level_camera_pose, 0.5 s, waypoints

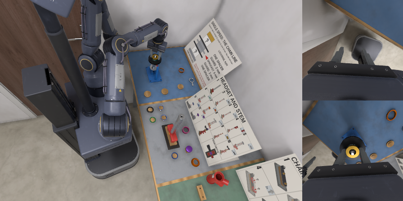R 103 836 821, 0 100 0, 94 0 -34, 41. L -158 934 853, 6 100 4, 58 0 -81, 56. Base. Camera 995, 8 86 50, 100 -9 0
R526709455500600500594500466041 L461733463506600504558500419056 B500500500

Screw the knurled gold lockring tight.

R526709455500600500599500487052 L461733463505600504558500419056
